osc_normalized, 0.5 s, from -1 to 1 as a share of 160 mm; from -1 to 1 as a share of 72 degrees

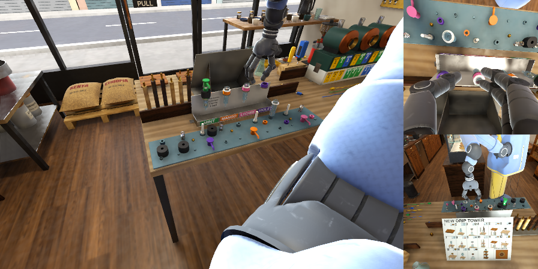R 518 -840 1004, 5 4 -100, 42 91 6, 40, tips 0 -32 176, 15 31 178, -15 31 178. Base. Camera 113 -68 1374, 54 -52 -66, -70 -71 0

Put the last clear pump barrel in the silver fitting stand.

[-0.573, -0.151, -0.235, 0.005, 0.010, 0.000, 0.48, 0.000, 0.000, 0.000, 0.000, 0.000, 0.000, 0.000, 0.000, 0.000, 0.000, 0.000, 0.000]
